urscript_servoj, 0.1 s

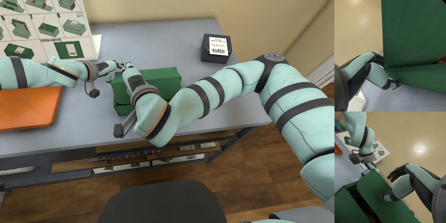R joints 82 30 -75 131 47 -126 133, 451 45 974, 56 14 -81, 78 23 58, 42, tips 13 11 104, 18 66 105, 4 66 105. L joints 95 62 -104 102 27 -14 79, 581 109 866, 22 -22 -95, -68 66 -31, 40, tips 13 -13 104, 18 -66 106, 3 -65 105. Torso joints 199. Base. Head -8 50. Camera 161 -10 1302, 49 -9 -86, -14 -99 3
servoj([1.4374, 0.5316, -1.3105, 2.2845, 0.8265, -2.2013, 2.3166]) # right
rq_move(122) # right
set_thumb([0.013, 0.011, 0.104]) # right
set_index([0.018, 0.066, 0.105]) # right
set_middle([0.004, 0.066, 0.105]) # right
servoj([1.6497, 1.0799, -1.8094, 1.7837, 0.4727, -0.2526, 1.3834]) # left
rq_move(129) # left
set_thumb([0.013, -0.013, 0.104]) # left
set_index([0.018, -0.066, 0.106]) # left
set_middle([0.003, -0.065, 0.105]) # left
set_torso([0.199])
set_base([0.000, 0.000, 0.0000])
set_head([-0.1389, 0.8646])

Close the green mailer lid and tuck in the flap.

servoj([1.4219, 0.5332, -1.3698, 2.2617, 0.7163, -2.1558, 2.3228]) # right
rq_move(123) # right
set_thumb([0.013, 0.011, 0.105]) # right
set_middle([0.004, 0.067, 0.105]) # right
servoj([1.6493, 1.0783, -1.8097, 1.7805, 0.4727, -0.2506, 1.3830]) # left
rq_move(130) # left
set_thumb([0.013, -0.014, 0.104]) # left
set_middle([0.004, -0.065, 0.105]) # left
set_base([0.000, 0.000, 0.0001])
